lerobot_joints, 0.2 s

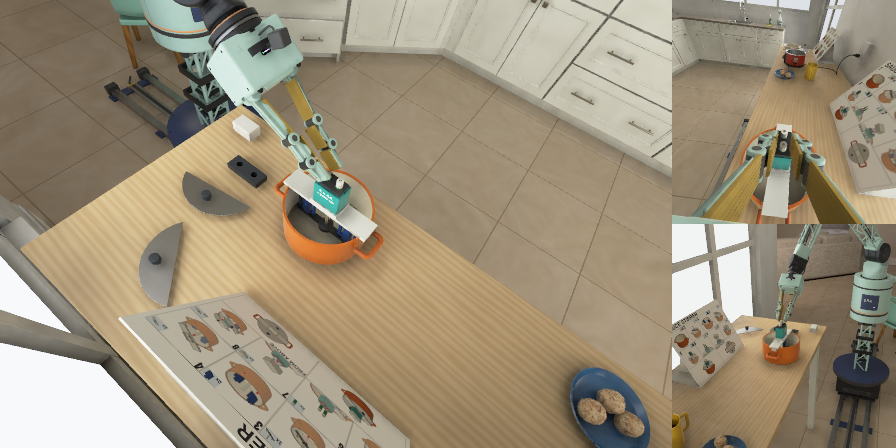R joints 30 47 102 120 28 37, 971 -395 1075, 77 2 -64, 1 -100 -2, 25. Torso joints 235. Base. Camera 1190 -725 1539, -23 45 -86, 78 61 12
{"j1.pos": 30.5, "j2.pos": 47.3, "j3.pos": 101.6, "j4.pos": 119.9, "j5.pos": 27.8, "j6.pos": 36.9, "grip.pos": 14, "t1.pos": 234.8, "forward.pos": 0.0, "left.pos": 0.0, "turn_left.pos": 0.0}

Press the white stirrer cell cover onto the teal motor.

{"j1.pos": 31.3, "j2.pos": 44.3, "j3.pos": 104.8, "j4.pos": 119.4, "j5.pos": 28.1, "j6.pos": 36.9, "grip.pos": 14, "t1.pos": 234.9, "forward.pos": -0.1, "left.pos": 0.0, "turn_left.pos": 0.0}
